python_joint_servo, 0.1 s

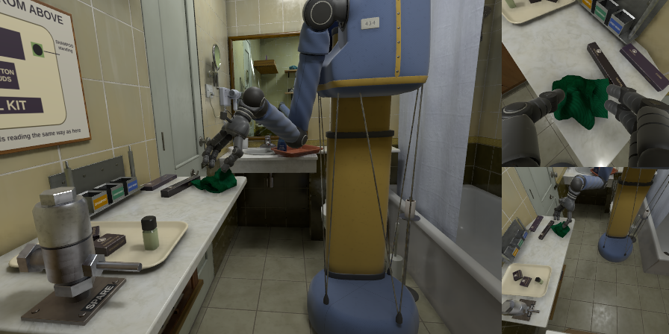R joints -18 8 34 129 -22 -82 130, 482 -617 79, 40 -45 -80, -69 -72 6, 72, tips 0 -48 176, 15 46 178, -15 46 178. Torso joints 942. Base. Camera 1367 -398 254, -97 -12 -21, -11 99 -4
arm.servo_j([-0.319, 0.138, 0.595, 2.258, -0.387, -1.435, 2.262])
arm.gripper.move(0.072)
arm.move_thumb(0.000, -0.048, 0.176)
arm.move_index(0.015, 0.046, 0.178)
arm.move_middle(-0.015, 0.046, 0.178)
torso.move(0.942)
base.move(0.000, 0.000, 0.000)

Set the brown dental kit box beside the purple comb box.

arm.servo_j([-0.317, 0.139, 0.595, 2.258, -0.387, -1.440, 2.261])
arm.move_index(0.015, 0.047, 0.178)
